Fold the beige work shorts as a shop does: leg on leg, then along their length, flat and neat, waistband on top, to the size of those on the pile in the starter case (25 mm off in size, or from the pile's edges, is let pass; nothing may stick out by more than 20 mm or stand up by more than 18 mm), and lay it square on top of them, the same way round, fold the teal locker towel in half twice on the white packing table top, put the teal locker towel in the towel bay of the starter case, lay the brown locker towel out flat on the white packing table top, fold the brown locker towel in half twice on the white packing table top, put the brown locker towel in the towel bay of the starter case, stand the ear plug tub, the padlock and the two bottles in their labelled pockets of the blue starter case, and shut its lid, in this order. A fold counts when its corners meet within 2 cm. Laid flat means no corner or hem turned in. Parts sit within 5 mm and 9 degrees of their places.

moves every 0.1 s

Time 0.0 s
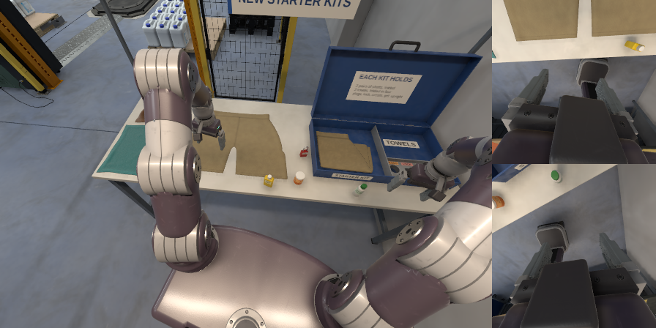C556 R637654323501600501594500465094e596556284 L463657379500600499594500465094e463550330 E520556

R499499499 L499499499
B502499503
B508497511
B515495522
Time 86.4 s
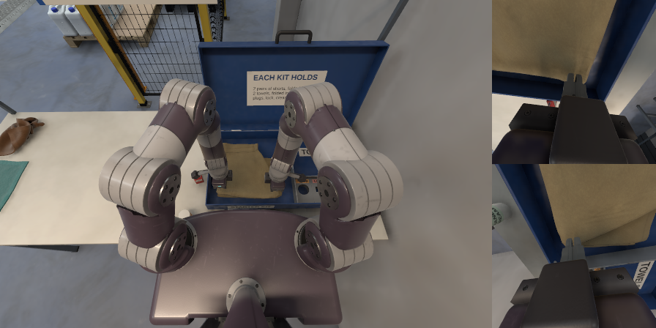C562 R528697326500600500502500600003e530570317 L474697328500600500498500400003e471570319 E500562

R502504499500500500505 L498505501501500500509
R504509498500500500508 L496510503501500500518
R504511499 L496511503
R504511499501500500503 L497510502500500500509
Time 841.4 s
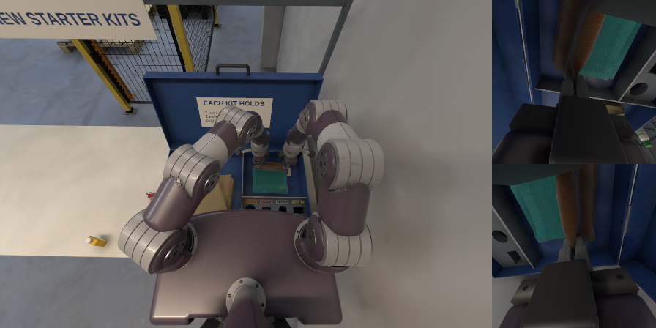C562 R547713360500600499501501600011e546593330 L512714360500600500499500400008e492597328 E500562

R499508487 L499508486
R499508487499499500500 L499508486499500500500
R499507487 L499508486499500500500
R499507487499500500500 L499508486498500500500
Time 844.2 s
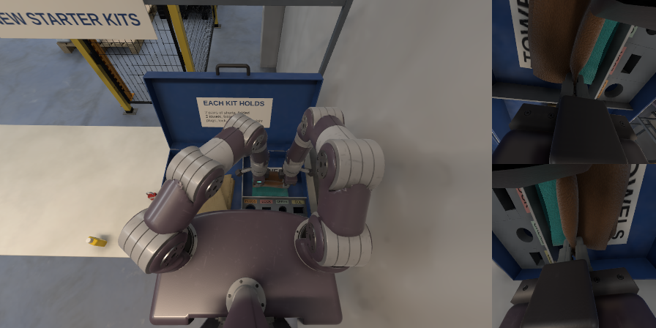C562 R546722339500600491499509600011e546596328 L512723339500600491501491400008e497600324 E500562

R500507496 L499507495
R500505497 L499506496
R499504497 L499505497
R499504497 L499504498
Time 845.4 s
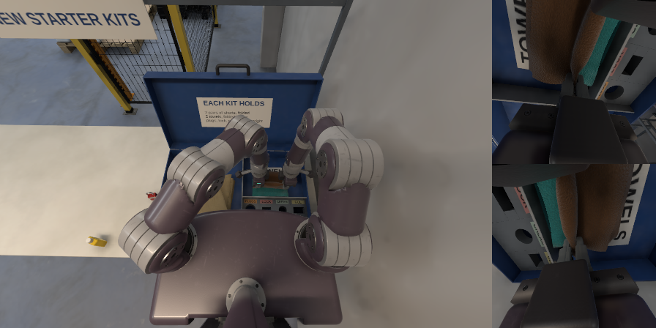C562 R546722339500600493499507600011e546597328 L512724339500600493501493400008e497601324 E500562

R499488502502500500500 L499488502501501500500
R499488502 L499488502501501501500
R499487503502500500500 L499487503502500501500
R500487503502500500500 L499486503502500500500
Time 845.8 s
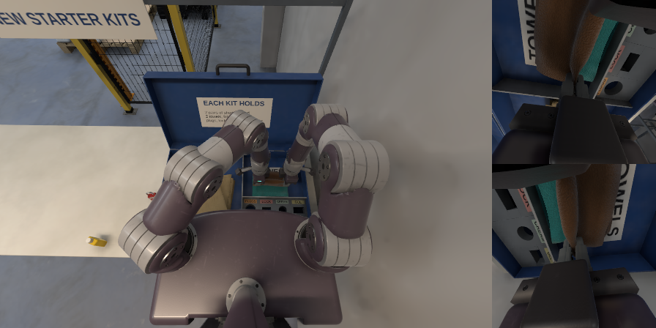C562 R546717341500600495499505600011e546592327 L512718340500600495501495400008e497596323 E500562

R500487503502500500500 L500486504502500500500
R499486504503500500500 L499487504503500500500
R499487504503500500500 L499487504503500500500
R499488503502500500500 L499488503503500500500
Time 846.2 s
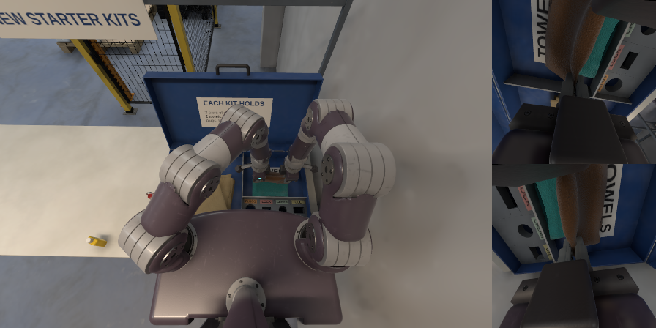C562 R546712343500600499499501600011e546587326 L512713342500600499501499400008e496591322 E500562

R499488502 L499489502
R500489502 L499489501
R500491501 L499490501
R499492501 L500492501
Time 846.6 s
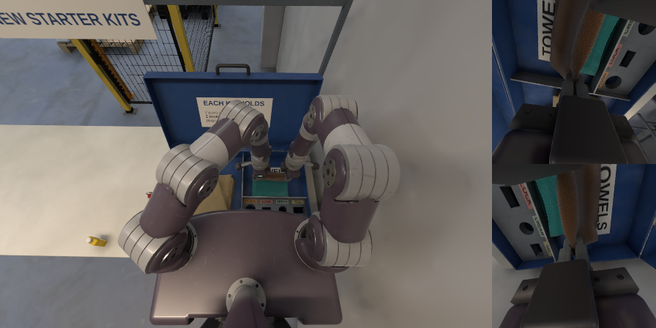C562 R547708344500600500499500600011e546583325 L512709343500600500501500400008e496587322 E500562

hold
hold
hold
R500496499 L499496499
R500494498 L499494498
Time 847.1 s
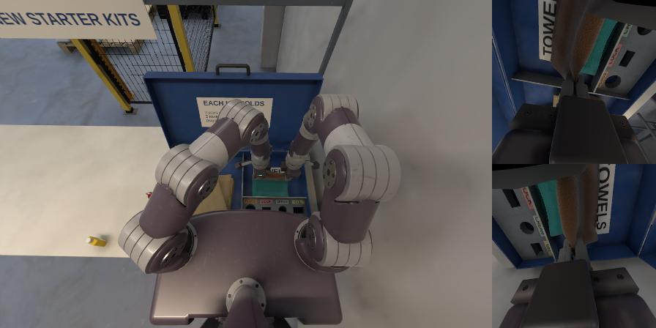C562 R547706344500600499499501600011e546582324 L512708343500600500501500400008e495585321 E500562

R499493497501500500500 L499493497
R499493496 L499493496
R499494494 L499495495
R499496494 L499497494
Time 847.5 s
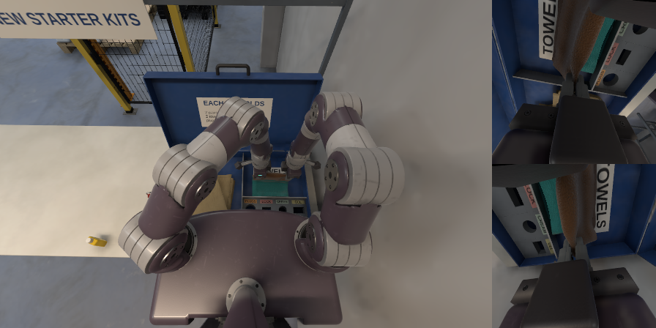C562 R547704342500600500499500600011e546579323 L512705342500600500501500400008e495583320 E500562

R499498493 L499498493
R499499492 L499498493
R499499493 L499499493
R499498494 L499499493
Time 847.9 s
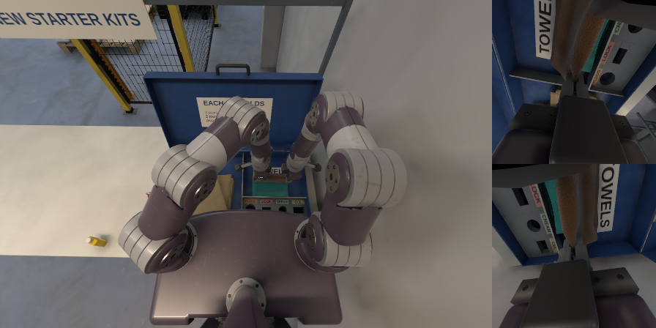C562 R546704340500600500499500600011e546579322 L512705339500600500501500400008e496582319 E500562

hold
hold
hold
hold
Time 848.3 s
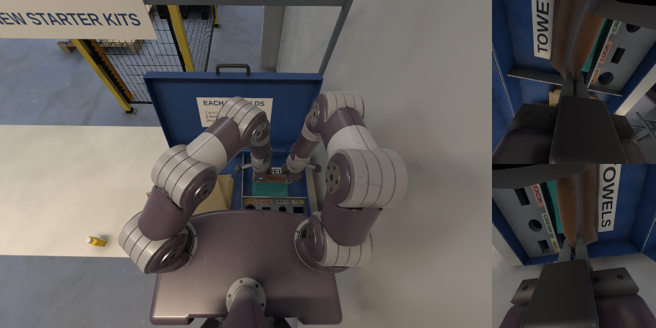C562 R546704339500600500499500600011e546578322 L512705338500600500501500400008e496582319 E500562

hold
hold
R499499502 L499499502
R500499506 L499499507
R500499510 L499499510
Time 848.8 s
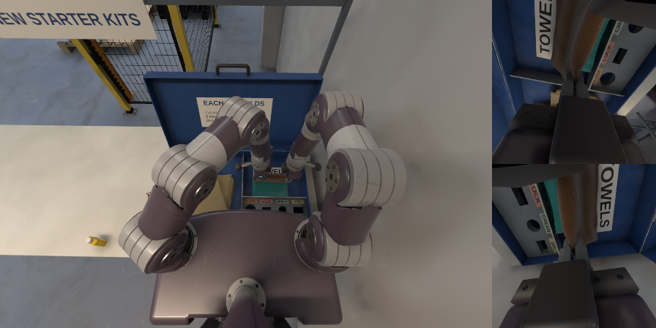C562 R547704341500600500499500600011e546579322 L512705341500600500501500400008e496582320 E500562

R499499512 L499500511
R499499513 L499499513
R500499514 L499498514
R500498515 L499498515
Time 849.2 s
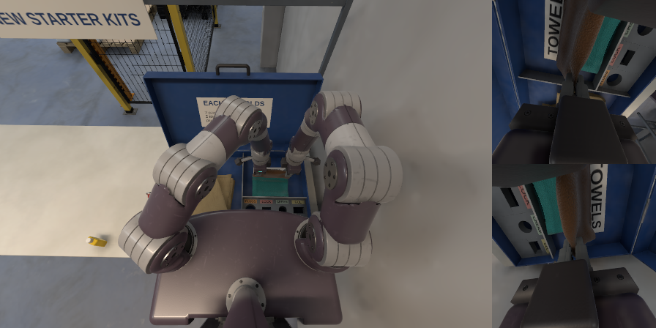C562 R547704347500600500499500600011e546580324 L512705347500600499501499400008e494584322 E500562

R499498515 L499499516
R499498517 L499499517
R500499517 L499498518
R500498518 L499497518
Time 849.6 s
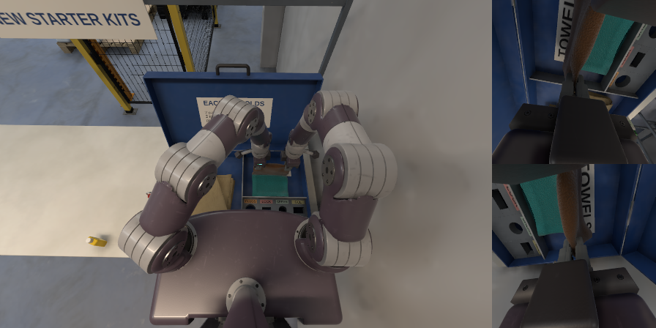C562 R547703355500600500499500600011e546582326 L512704355500600499501499400008e493586325 E500562

R500497517 L500497517
R500496514 L500497514
R499495511 L499496511
R499492507 L499492507
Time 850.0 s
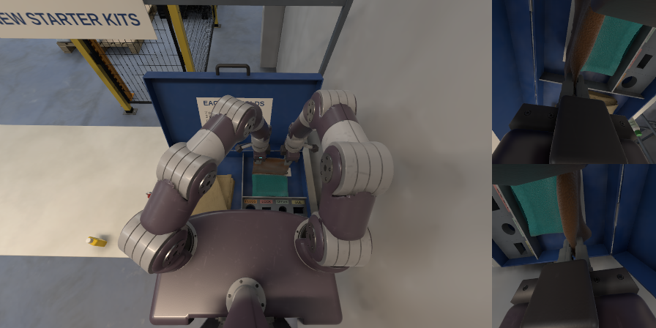C562 R547702361500600500499500600011e546583328 L513703361500600499501499400008e491588327 E500562

R499490505 L499489504
R500488503 L499488503
R500489501 L499489502
R499493500
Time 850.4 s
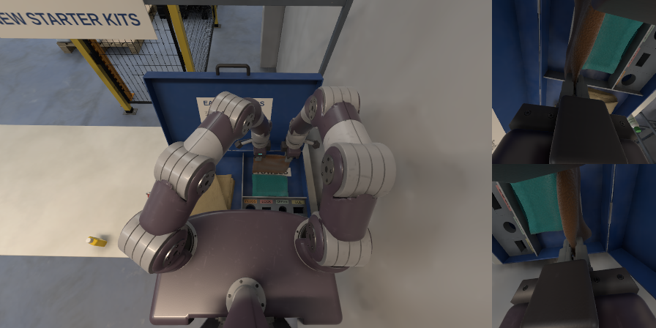C562 R547698363500600500499500600011e546580327 L513699362500600500501500400008e490585327 E500562

L499498499
hold
R500499499
hold
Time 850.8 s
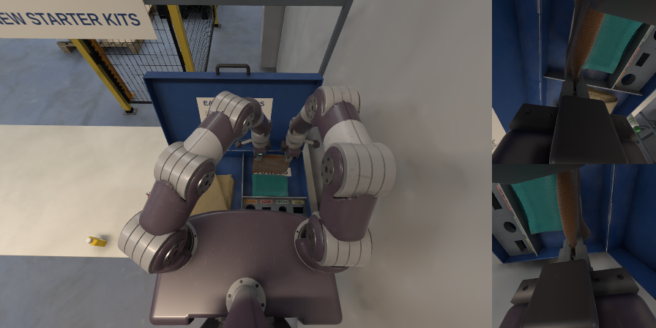C562 R547697363500600500499500600011e546580327 L513699362500600500501500400008e490585327 E500562

hold
hold
hold
hold
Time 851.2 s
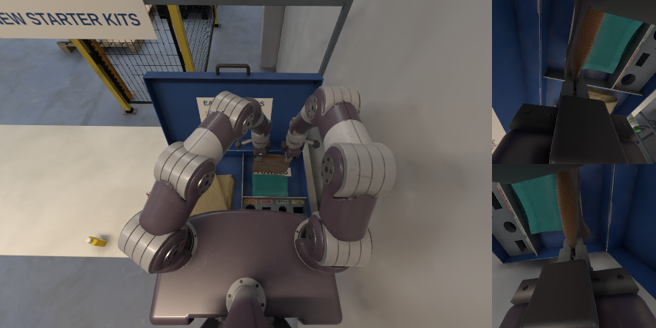C562 R547697363500600500499500600011e546580327 L513699362500600500501500400008e490585327 E500562

hold
hold
hold
hold
R499501497 L499500497
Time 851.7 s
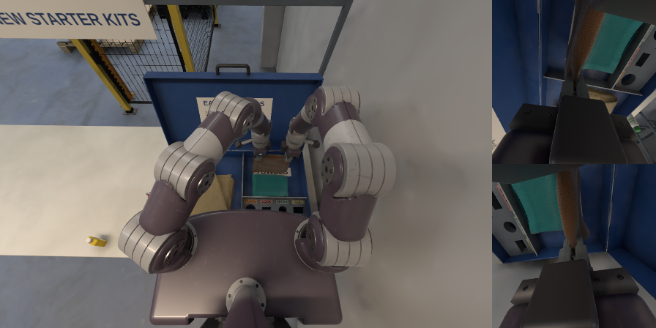C562 R547697363500600500499500600011e546580327 L513699362500600500501500400008e490585327 E500562

R499502494 L499502494
R499503491 L499504492
R499504490 L499504490
R499504489 L499505488
